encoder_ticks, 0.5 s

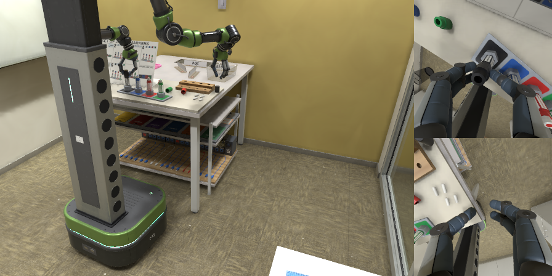R joints 33 12 79 38 -103 76, 483 -404 937, 0 0 -100, -25 -97 0, 24, tips 0 -21 145, 12 20 147, -12 20 147. L joints -4 -9 96 22 -73 120, 407 186 885, -12 22 -97, 48 -84 -25, 22, tips 0 19 145, 12 -20 147, -12 -20 146. Torso joints 807. Base. Camera -1124 -1146 1437, 80 40 -45, 46 -89 2
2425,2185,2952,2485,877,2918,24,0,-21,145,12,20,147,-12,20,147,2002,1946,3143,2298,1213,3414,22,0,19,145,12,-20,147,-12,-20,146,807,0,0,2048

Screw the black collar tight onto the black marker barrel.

2425,2185,2952,2485,877,2918,24,0,-21,145,12,20,146,-12,20,147,2003,1967,3122,2293,892,2696,8,0,9,141,12,-10,144,-12,-12,144,807,0,0,2048
